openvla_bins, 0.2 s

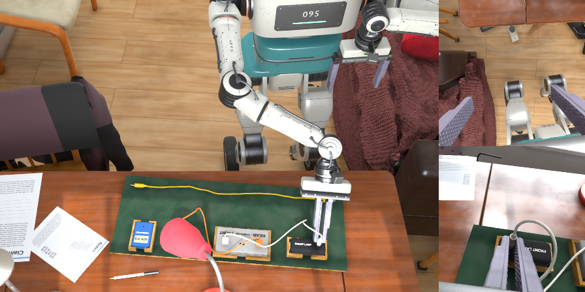R 279 255 1385, -7 98 19, -100 -8 4, 10. L 400 -185 1489, 0 56 83, -100 8 -5, 128. Base. Camera 2113, 0 -56 -83

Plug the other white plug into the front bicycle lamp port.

128 130 131 128 128 128 0 128 128 128 128 128 128 255 128 128 128
